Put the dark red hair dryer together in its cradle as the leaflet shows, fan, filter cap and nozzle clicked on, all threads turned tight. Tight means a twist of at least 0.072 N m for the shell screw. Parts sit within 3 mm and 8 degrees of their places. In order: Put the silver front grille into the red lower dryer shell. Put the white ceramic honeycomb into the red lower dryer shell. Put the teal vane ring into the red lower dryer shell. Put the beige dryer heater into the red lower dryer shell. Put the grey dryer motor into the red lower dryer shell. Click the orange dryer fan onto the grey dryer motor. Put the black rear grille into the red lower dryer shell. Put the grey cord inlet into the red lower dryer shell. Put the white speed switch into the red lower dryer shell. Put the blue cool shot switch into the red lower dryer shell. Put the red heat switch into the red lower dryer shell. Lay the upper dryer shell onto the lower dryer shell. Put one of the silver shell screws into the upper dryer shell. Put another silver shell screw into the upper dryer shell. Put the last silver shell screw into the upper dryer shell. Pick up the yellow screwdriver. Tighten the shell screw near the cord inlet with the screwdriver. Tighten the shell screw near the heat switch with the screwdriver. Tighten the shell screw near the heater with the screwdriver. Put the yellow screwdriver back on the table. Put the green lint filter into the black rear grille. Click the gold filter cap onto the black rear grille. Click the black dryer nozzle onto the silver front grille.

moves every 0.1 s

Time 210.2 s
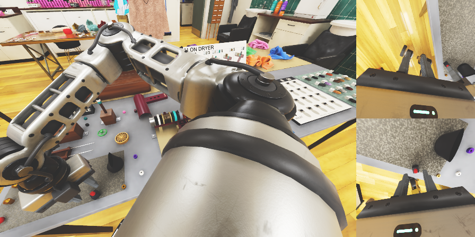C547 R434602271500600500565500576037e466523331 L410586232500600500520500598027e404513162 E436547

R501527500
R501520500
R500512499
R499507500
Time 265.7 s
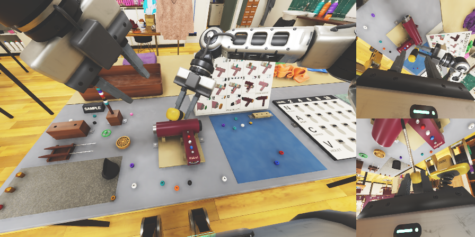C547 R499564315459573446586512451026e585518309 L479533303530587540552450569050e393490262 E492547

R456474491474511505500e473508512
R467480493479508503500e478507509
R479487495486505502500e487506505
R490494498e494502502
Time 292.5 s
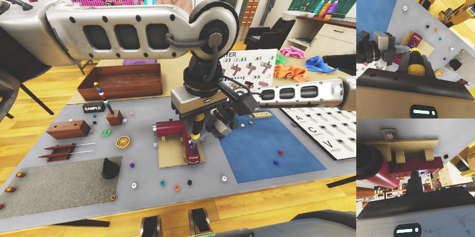C547 R513597312434570473539501408000e607529295 L511564301501600500407501464029e438512298 E492547

L498507505500560502500e501509502
L499507505500562502500
L500507505501562501500
L500507505501557501500
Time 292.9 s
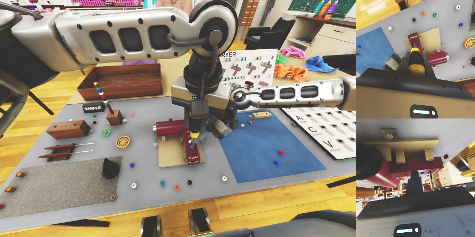C547 R513596312434570473539501408000e607529295 L511564302501600499413501549029e439515299 E492547

L500507504501537501500
L500507503501515501500
hold
L499507502
L499506502
L499503502
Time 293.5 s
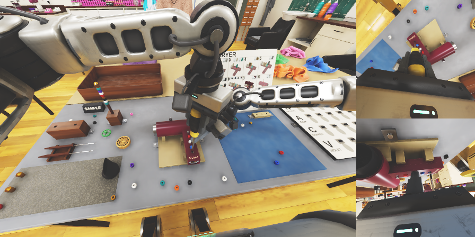C547 R513596312434570473539501408000e607529295 L512564303501600499426501567029e440516299 E492547

L499499502
L499497502501499501500
L499496501501498501500
L500497500500497500500
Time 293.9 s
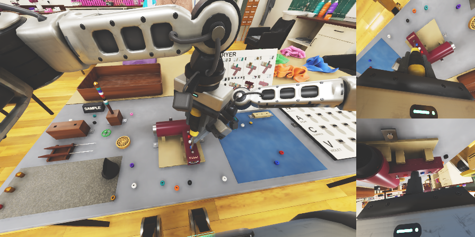C547 R513596312434570473539500408000e607529295 L511563303500600500424500566029e440515299 E492547

L500498500500497500500
L500498501500496500500
L500498501500496500500
L500498500500497500500
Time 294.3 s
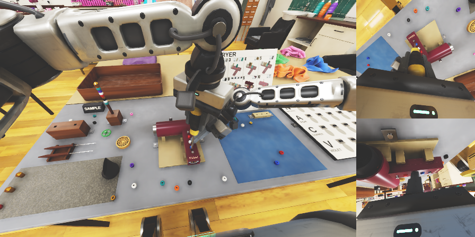C547 R513596312434570473539500408000e607529295 L511562303500600500421500561029e440515299 E492547

L500498500500497500500
L500498500500497500500
L500497501500497500500
hold
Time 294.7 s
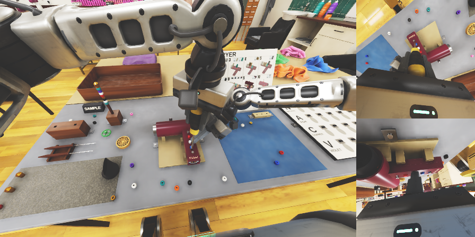C547 R513596312434570473539500408000e607529295 L511561303500600500418500558029e440514299 E492547

hold
hold
L499502498500476500500
L498503497500452500500
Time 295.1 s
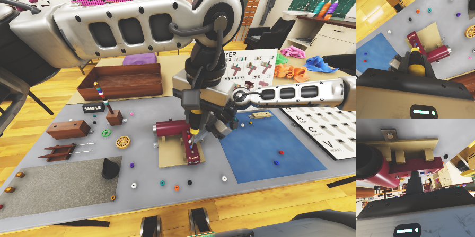C547 R513596312434570473539500408000e607529295 L511561302500600500411500546029e440514298 E492547

L498502496500442500500
L499500496500442499500e497488497
L500500496500441499500
L501500497500441500500
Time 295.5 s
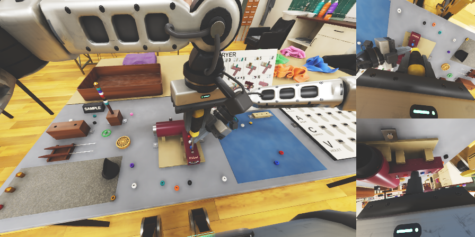C547 R513597312434570473539500408000e607529295 L511561301500600500407500464029e438509297 E492547

L502500497500441500500
L502500497500441500500
L503500497500441500500
L504500499500441500500e504485495
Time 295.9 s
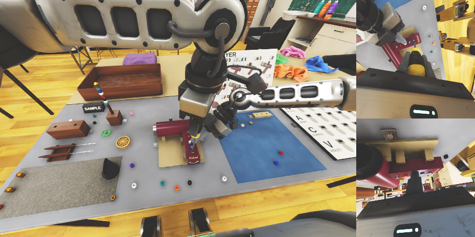C547 R513597312434570473539500408000e607529295 L512562299500600500467500405029e440505296 E492547

L504500500500441499500e504484494
L504500500500441499500e504485494
L504500501500441500500e505486494
L504499502500441500500e506485493
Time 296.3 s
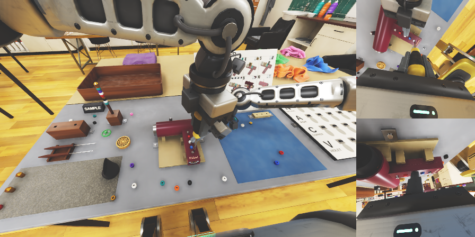C547 R513597312434570473539500408000e607529295 L513561299500600500551500414029e442498294 E492547

L503500503500441500500e506485493
L502500503500441500500
L502500504500441500500
L501500504500441500500
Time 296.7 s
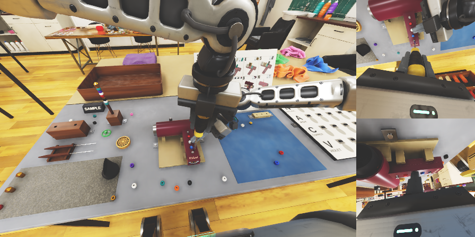C547 R513597312434570473539500408000e607529295 L514562300500600500599500483029e444492290 E492547

L500500504500441500500
L499499504500441500500
L499499504500441500500
L498500504500445500500
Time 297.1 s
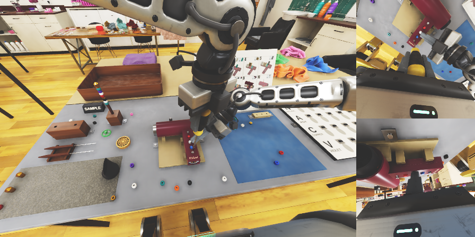C547 R513597312434570473539500408000e607529295 L514561302500600500576500564029e447486286 E492547

L499500503500465500500
hold
L500500500500498500500
hold
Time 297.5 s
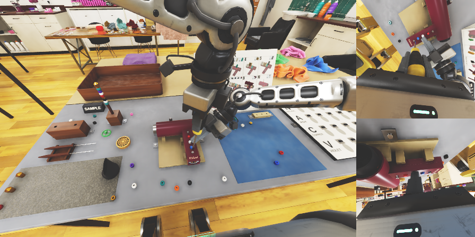C547 R513597312434570473539500408000e607529295 L514561303500600500553500585029e448483285 E492547

hold
L499503498500502500500
L499506496500503500500
L499509497500500500500e502499499
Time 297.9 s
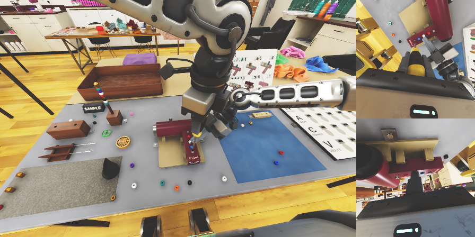C547 R513597312434570473539500408000e607529295 L514563302500600500555500584029e448484285 E492547

L500510499500501500500
L501506499500522500500
L500504498499546500500
L499504498499558500500
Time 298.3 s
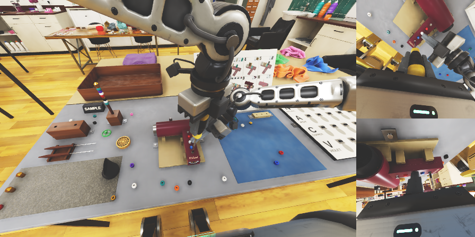C547 R513597312434570473539501408000e607529295 L514564301500600501584500554029e447486287 E492547

L499504498499561500500
L498504498499562500500
L498504498500561500500
L497504499500561500500
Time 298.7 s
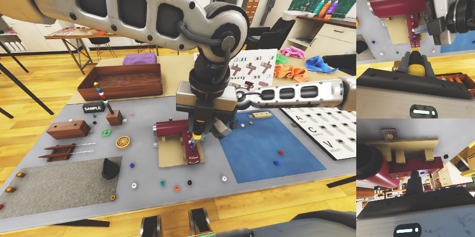C547 R513597312434570473539501408000e607529295 L513564300500600501595500469029e443493291 E492547

L497504500499561501500
L497504500499561501500
L497504500500561500500e496515506
L497503501500562500500e496513505
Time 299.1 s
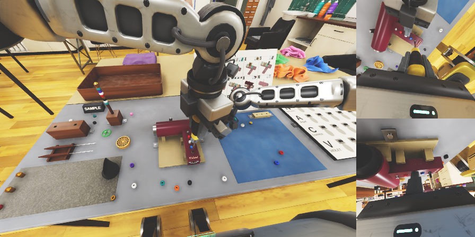C547 R513596312434570473539501408000e607529295 L512564300500600501536501407029e441500294 E492547

L498503502499562500500
L498503502499561501500
L498503502500561500500
L498503502500561500500
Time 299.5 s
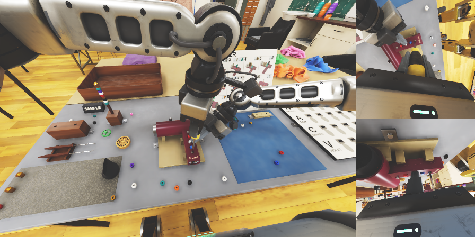C547 R513597312434570473539501408000e607529295 L512564301500600500450501414029e440506296 E492547

L499503503499561500500
L500503503499561501500
L500503502500561501500
L501503502500561500500e500508502
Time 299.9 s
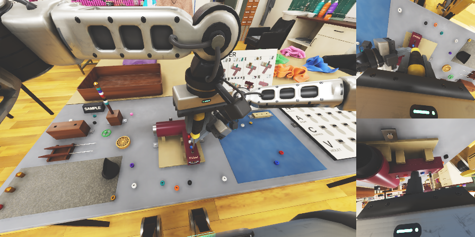C547 R513597312434570473539501408000e607529295 L512564302500600501401500484029e439511298 E492547

L501503502500561500500
L502503502499561501500
L502503501500557501500
L501503501500537500500
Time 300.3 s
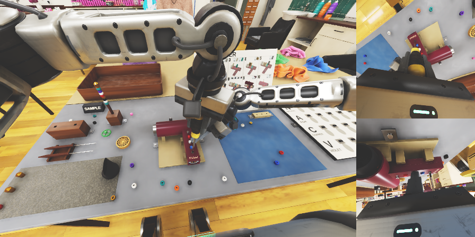C547 R513597312434570473539501408000e607529295 L512564302500600501421500562029e440514299 E492547

hold
hold
hold
L500497500499502500500
L500492500499499500500
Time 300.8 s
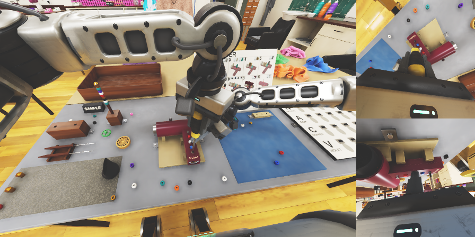C547 R513596312434570473539500408000e607529295 L512564302500600500426500567029e440515299 E492547

L499492500500477500500
L498497500500453500500
L498500499500442500500
L498500499500440500500
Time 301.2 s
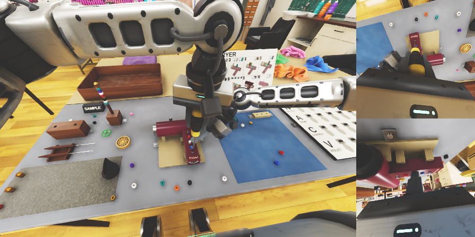C547 R513596312434570473539500408000e607529295 L512562302500600500402500518029e440512298 E492547

L499500499500439500500e498488497
L499500498500439500500
L500500498500439500500
L500500498500439500500
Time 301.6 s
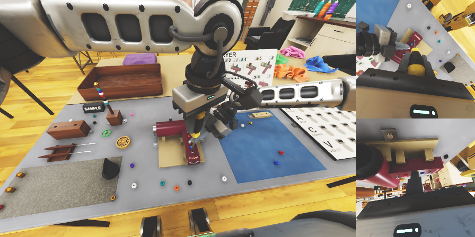C547 R513597312434570473539500408000e607529295 L511563301500600500425500434029e439507297 E492547

L501500498500439499500e501485495
L501500498500439500500
L501499499500439500500
L502500499500439500500
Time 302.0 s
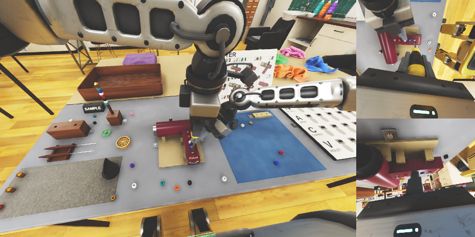C547 R513597312434570473539500408000e607529295 L512563300500600500504500400029e440501295 E492547

L503500500500440500500
L502500501500440500500e505483492
L502500501500439500500
L502499501500439500500
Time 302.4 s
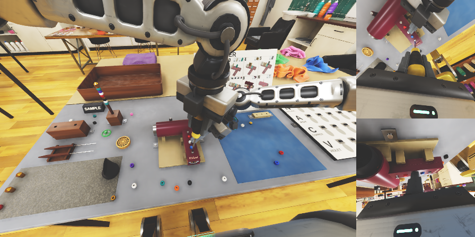C547 R513597312434570473539500408000e607529295 L513563300500600500580500440029e442494292 E492547

L502499501500439500500
L502500502500439500500
L501500502500439500500
L501500502500439500500e509481486
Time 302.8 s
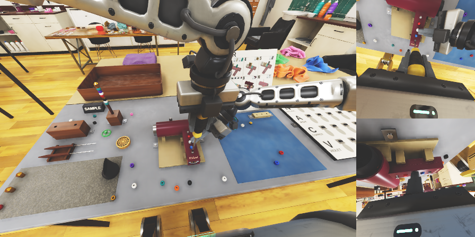C547 R513597312434570473539500408000e607529295 L513562301500600500597500525029e445488288 E492547

L500501502500439500500
L500503503500444500500
L500507502500464500500
L500510501500491500500
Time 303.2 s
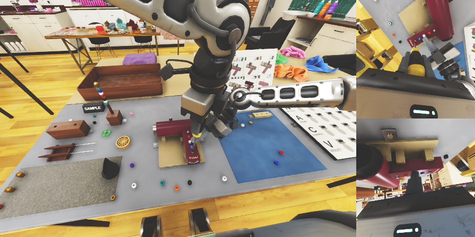C547 R513596312434570473539500408000e607529295 L514564301500600500553500585029e449481283 E492547

L500507499500523500500
L500504498500544500500
L500504499500542500500
L499504499499530500500
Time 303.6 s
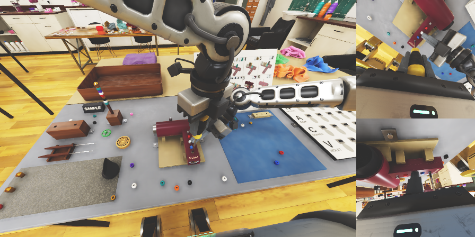C547 R513596312434570473539501408000e607529295 L514565301500600500584500554029e447485286 E492547

L499504500500523500500
L499504499500522500500
L499504500500522500500
L499504500499524500500
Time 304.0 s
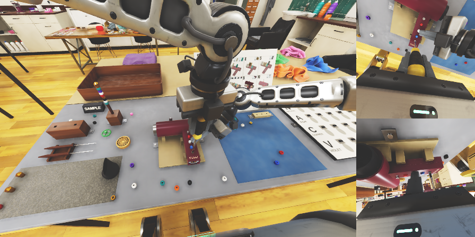C547 R513596312434570473539501408000e607529295 L514564301500600501597500525029e446488288 E492547

L499504499499537500500
L499504498500552500500
L498504499500560500500
L498504499499562500500
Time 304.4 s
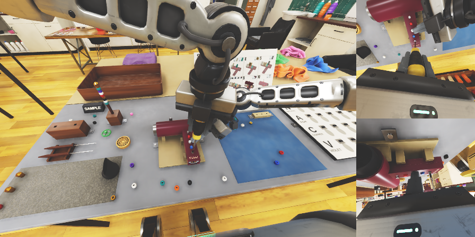C547 R513596312434570473539501408000e607529295 L513565300500600501591500459029e443493291 E492547

L497504500499562500500e494516508
L497504500499562500500
L497504501499562500500
L498504501500562500500
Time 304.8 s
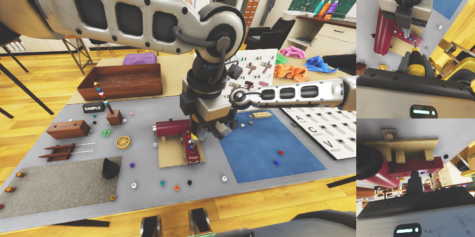C547 R513596312434570473539501408000e607529295 L512565300500600500526500403029e441500294 E492547

L498504501500562500500
L498504502499562500500
L499504502499561500500
L499504502499561501500e499512504
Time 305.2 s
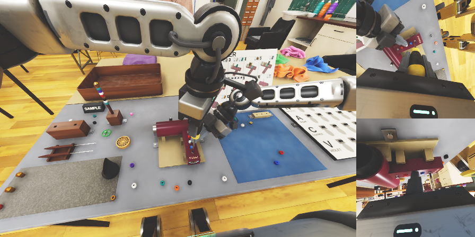C547 R513596312434570473539500408000e607529295 L512565301500600500442501419029e439506297 E492547

L500504502500562501500
L500504502499562500500
L500504502499562500500
L501504502499562501500
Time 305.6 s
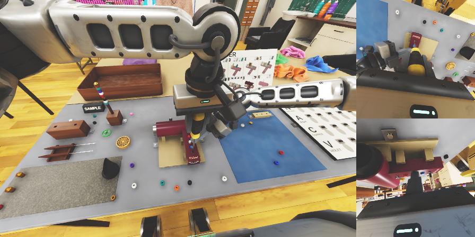C547 R513597312434570473539500408000e607529295 L512565302500600501400501494029e439511298 E492547

L501504502500562501500
L501504501499558501500
L500504501499537500500
L500504500499515500500
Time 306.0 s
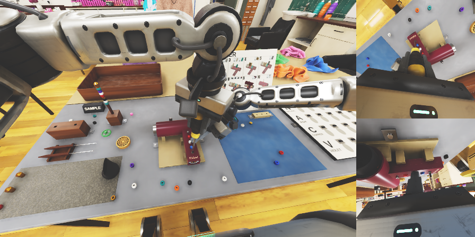C547 R513597312434570473539501408000e607529295 L512565302500600500423500563029e440514299 E492547

hold
hold
L499498500500502501500
L499493500500499500500
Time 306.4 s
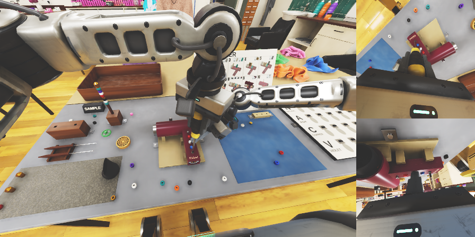C547 R513597312434570473539500408000e607529295 L512565302500600500425500566029e440514299 E492547

L498491500499478500500e499490498
L498495500499454500500e499487497
L498499500500442500500
L499500499500440500500
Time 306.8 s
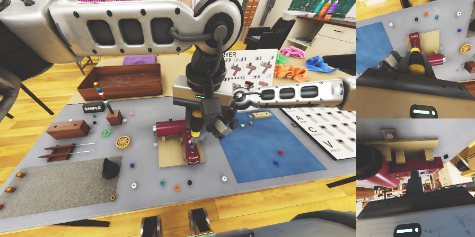C547 R513597312434570473539500408000e607529295 L512562302500600500401500517029e440510298 E492547

L499500498500440500500
L499500498500439500500
L499500498500439500500
L500500498500439500500e501485495
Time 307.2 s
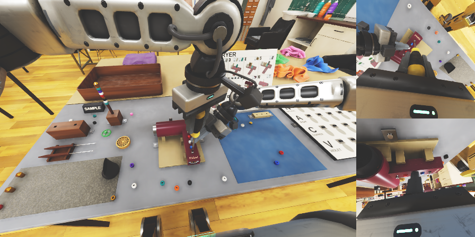C547 R513597312434570473539500408000e607529295 L511562301500600500425500434029e439506296 E492547

L501500498500439500500
L502500499500439500500
L502500499500439500500
L502500499500439499500
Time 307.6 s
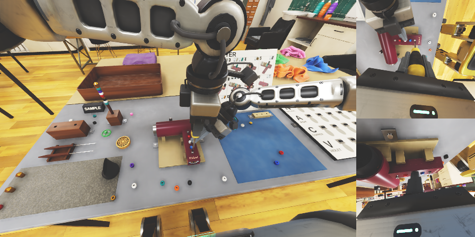C547 R513597312434570473539500408000e607529295 L512563300500600500504500400029e441500294 E492547

L502500500500440500500e504482492
L502500500500440500500
L503500500500439500500
L502500501500439500500
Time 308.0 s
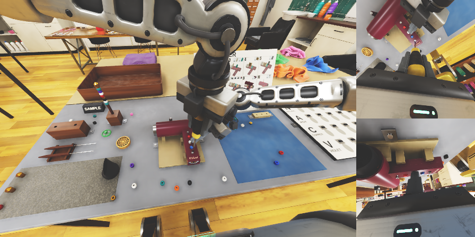C547 R513597312434570473539500408000e607529295 L513563300500600500580500440029e443493291 E492547

L502499502500439500500
L502499502500439500500
L501500502500439500500
L500501502500440500500e510481486
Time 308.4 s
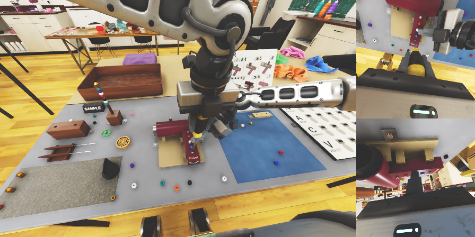C547 R513597312434570473539500408000e607529295 L514563301500600500597500526029e446486287 E492547

L500501502500440500500
L500503503500443500500
L500507502500464500500
L500509501500490500500
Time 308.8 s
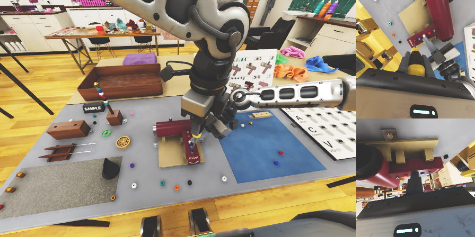C547 R513597312434570473539501408000e607529295 L514564302500600500554500584029e451480282 E492547

L500507499500522500500
L500504498500545500500
L500504499500543500500
L499504499499531500500
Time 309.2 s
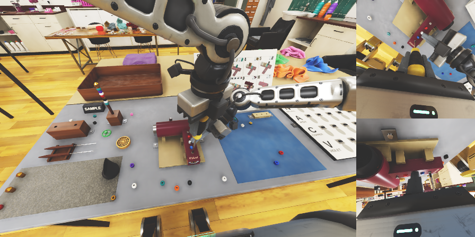C547 R513597312434570473539501408000e607529295 L514565301500600500584500554029e449484285 E492547

L499504500500523500500
L499504499500522500500
L500504499500522500500
L500504500500524500500
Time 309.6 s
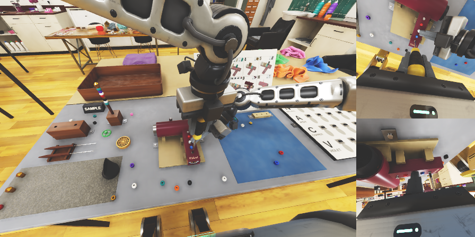C547 R513597312434570473539501408000e607529295 L514565301500600501597500525029e447486287 E492547

L499504499499537500500
L498504499499553500500
L498504499499561500500
L498504499499562500500
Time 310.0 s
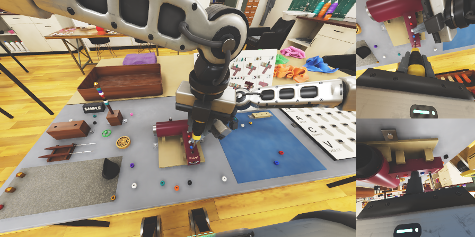C547 R513597312434570473539501408000e607529295 L513565300500600500591500459029e444492291 E492547

L497504500499562500500e492517509
L497504500499562500500e493517508
L497504500499562500500e494516507
L498504501500562500500e494517507
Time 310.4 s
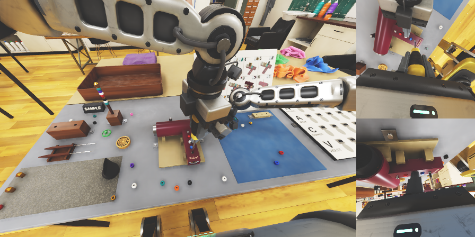C547 R513597312434570473539500408000e607529295 L512565300500600501526501404029e441498293 E492547

L498504501499562500500
L498504502499563500500
L498504502499563500500
L499504502499560500500
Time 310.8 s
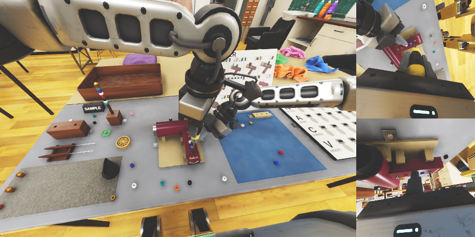C547 R513597312434570473539500408000e607529295 L512565301500600501442501418029e439505296 E492547

L500504501499546501500
L500504501499532501500
L499504500500525500500
L499504500499523500500
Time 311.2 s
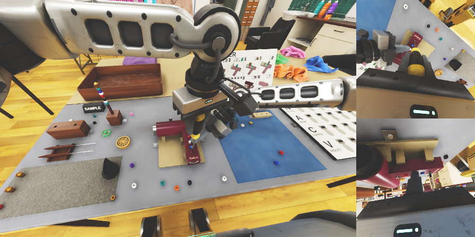C547 R513597312434570473539500408000e607529295 L512565301500600501410500457029e439508297 E492547

L500504501499523500500
R500500500500500500500 L500500501500500500500
hold
hold
